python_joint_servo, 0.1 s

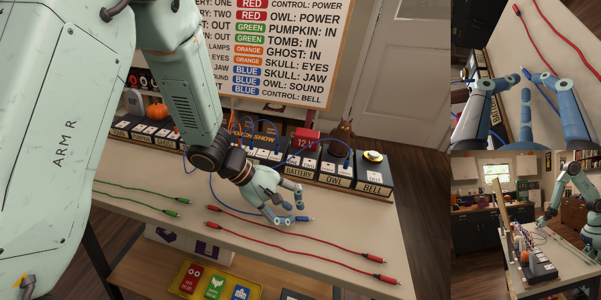R joints 6 22 128 -96 41 -26, 405 -217 37, 24 -70 -67, -20 64 -74, 23, tips 0 -19 146, 17 10 146, -17 10 146. Torso joints 200. Base. Camera -41 -224 491, 77 30 -56, 36 -93 0
arm.servo_j([0.110, 0.389, 2.233, -1.674, 0.721, -0.446])
arm.gripper.move(0.023)
arm.move_thumb(0.000, -0.019, 0.146)
arm.move_index(0.017, 0.010, 0.146)
arm.move_middle(-0.017, 0.010, 0.146)
torso.move(0.200)
base.move(0.000, 0.000, 0.000)

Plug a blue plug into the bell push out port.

arm.servo_j([0.123, 0.396, 2.224, -1.681, 0.715, -0.447])
arm.move_middle(-0.017, 0.009, 0.146)
